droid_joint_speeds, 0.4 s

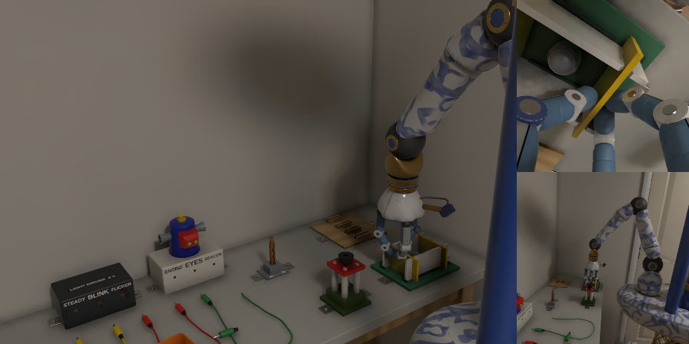R joints -5 17 12 127 -9 34 -93, 411 95 54, 6 -1 -100, -45 89 -3, 5, tips 0 -14 146, 8 6 145, -6 5 146. Torso joints 472. Camera -577 492 639, 93 -11 -36, -13 -99 -4

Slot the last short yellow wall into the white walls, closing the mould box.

[0.09, -0.38, 0.08, 0.02, 0.18, 0.28, -0.16, 0.69, 0.000, -0.050, 0.001, 0.051, 0.025, 0.006, -0.054, 0.028, 0.003, 0.000]
